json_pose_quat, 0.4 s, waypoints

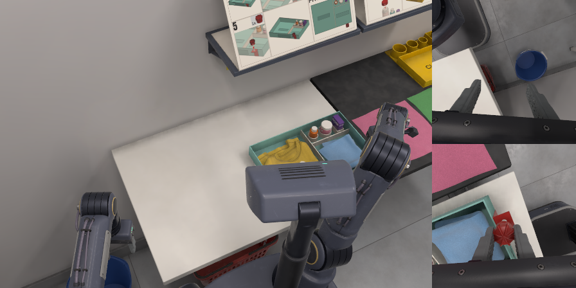R 270 -535 85, 0 0 -100, -96 30 0, 28. L 292 318 173, 0 0 -100, 43 90 0, 70. Base. Camera -293 269 1274, 57 -24 -79, -42 -91 -2
{"right": {"position": [0.270, -0.535, 0.085], "rotation": [0.000, -0.593, 0.805, -0.002], "gripper": 0.028}, "left": {"position": [0.292, 0.318, 0.173], "rotation": [0.002, 0.219, 0.976, 0.000], "gripper": 0.070}, "base": [0.000, 0.000, 0.000]}

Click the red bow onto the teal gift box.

{"right": {"position": [0.267, -0.540, 0.080], "rotation": [0.000, -0.594, 0.805, -0.003], "gripper": 0.000}, "left": {"rotation": [0.002, 0.219, 0.976, -0.001]}}
